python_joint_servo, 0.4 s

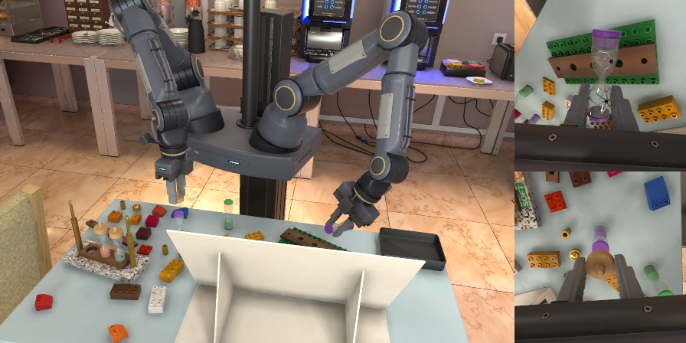R joints -25 52 9 100 -35 45 -37, 414 26 148, 0 0 -100, -99 -12 0, 32. L joints 77 33 25 109 -9 45 -78, 273 418 97, 6 -46 -89, 49 79 -37, 23. Torso joints 526. Base. Camera 1158 632 742, -78 -39 -48, -46 89 3
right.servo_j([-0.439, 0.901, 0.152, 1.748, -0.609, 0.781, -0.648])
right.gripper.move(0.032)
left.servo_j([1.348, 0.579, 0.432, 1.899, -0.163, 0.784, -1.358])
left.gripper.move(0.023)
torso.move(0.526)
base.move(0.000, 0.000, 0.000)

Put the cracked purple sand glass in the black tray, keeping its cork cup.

right.servo_j([-0.438, 0.901, 0.153, 1.747, -0.608, 0.781, -0.649])
right.gripper.move(0.000)
left.servo_j([1.359, 0.540, 0.258, 1.814, -0.201, 0.723, -1.167])
left.gripper.move(0.016)
